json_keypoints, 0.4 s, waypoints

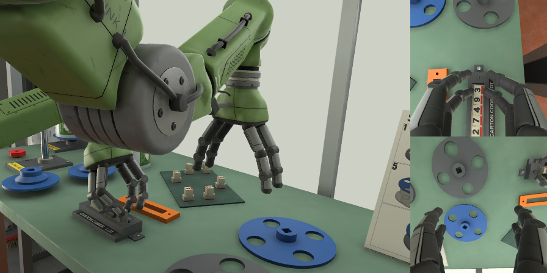R 366 -127 153, 0 0 -100, 0 100 0, 126, tips 18 -74 147, 18 74 147, -18 74 147, -18 -74 147. L 271 64 51, 2 -47 -88, -100 0 -2, 27, tips 18 22 147, 18 -21 147, -18 -15 145, -18 16 145. Base. Camera -105 -446 335, 75 63 -21, 65 -76 5
{"right": {"points": [366.6, -127.0, 273.3, 366.4, -200.1, 153.3, 366.5, -54.0, 153.3], "thumb": [18.4, -73.9, 146.7], "index": [18.4, 73.7, 146.7], "middle": [-18.4, 73.7, 146.7], "ring": [-18.4, -73.7, 146.7]}, "left": {"points": [268.2, 119.8, 157.0, 247.3, 63.6, 50.5, 293.8, 63.8, 51.4], "thumb": [18.4, 21.9, 146.7], "index": [18.4, -20.7, 146.6], "middle": [-18.4, -15.5, 144.9], "ring": [-18.4, 16.3, 144.7]}, "base": [0.0, 0.0, 0.000]}

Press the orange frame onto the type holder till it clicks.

{"left": {"points": [268.1, 119.9, 157.1, 231.6, 63.6, 50.3, 309.2, 64.0, 51.8], "thumb": [18.4, 36.4, 146.8], "index": [18.4, -36.7, 146.6], "middle": [-18.4, -36.5, 145.1], "ring": [-18.4, 36.8, 145.8]}, "base": [0.0, 0.1, 0.000]}
